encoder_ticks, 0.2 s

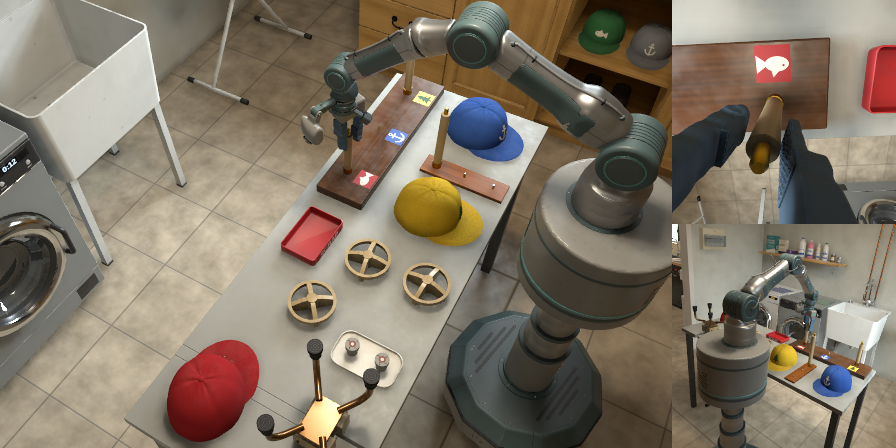R joints -15 60 70 0 51 22, 689 180 158, -1 0 -100, 11 99 -1, 34. Torso joints 323. Base. Camera -143 1102 1422, 41 -44 -80, -73 -68 0
1874,2726,2850,2048,2623,2296,34,323,0,0,2048

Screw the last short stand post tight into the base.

1874,2712,2880,2051,2606,1936,34,323,0,0,2048
